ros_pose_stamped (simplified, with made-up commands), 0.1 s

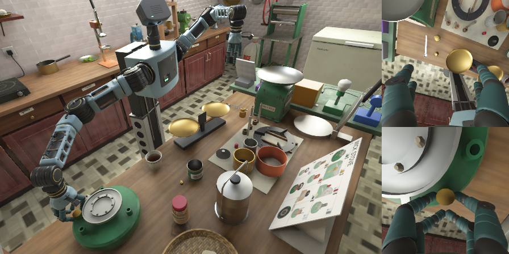R 43 -744 79, 0 0 -100, -2 -100 0, 28, tips 19 -22 130, 19 23 131, -19 6 126, -19 -6 126. L 435 183 419, 0 0 -100, 0 -100 0, 112, tips 19 66 131, 19 -66 131, -19 -66 131, -19 66 131. Base. Camera 676 -944 815, -34 72 -61, 92 39 -5
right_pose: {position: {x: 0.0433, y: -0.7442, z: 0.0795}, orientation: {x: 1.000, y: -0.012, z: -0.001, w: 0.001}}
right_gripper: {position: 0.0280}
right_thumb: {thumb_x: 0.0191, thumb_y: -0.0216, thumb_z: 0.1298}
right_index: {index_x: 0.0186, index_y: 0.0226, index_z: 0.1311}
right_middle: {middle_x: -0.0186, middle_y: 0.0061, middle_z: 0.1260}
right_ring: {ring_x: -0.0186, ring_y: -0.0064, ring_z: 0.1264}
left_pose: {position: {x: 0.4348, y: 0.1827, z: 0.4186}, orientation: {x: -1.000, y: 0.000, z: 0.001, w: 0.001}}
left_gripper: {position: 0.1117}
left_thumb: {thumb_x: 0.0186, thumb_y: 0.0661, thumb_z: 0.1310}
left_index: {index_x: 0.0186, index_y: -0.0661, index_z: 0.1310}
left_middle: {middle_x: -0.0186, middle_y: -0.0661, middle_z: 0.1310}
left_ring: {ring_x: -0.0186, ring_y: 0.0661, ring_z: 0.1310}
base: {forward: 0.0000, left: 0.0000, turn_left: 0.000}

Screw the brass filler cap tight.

right_pose: {position: {x: 0.0444, y: -0.7514, z: 0.0797}, orientation: {x: 0.985, y: 0.170, z: -0.001, w: 0.001}}
right_gripper: {position: 0.0333}
right_thumb: {thumb_x: 0.0191, thumb_y: -0.0238, thumb_z: 0.1298}
right_index: {index_x: 0.0186, index_y: 0.0256, index_z: 0.1311}
right_middle: {middle_x: -0.0186, middle_y: 0.0092, middle_z: 0.1260}
right_ring: {ring_x: -0.0186, ring_y: -0.0088, ring_z: 0.1262}
left_pose: {position: {x: 0.4347, y: 0.1829, z: 0.4186}, orientation: {x: -1.000, y: 0.000, z: 0.001, w: 0.000}}
base: {forward: -0.0001, left: -0.0001, turn_left: 0.000}
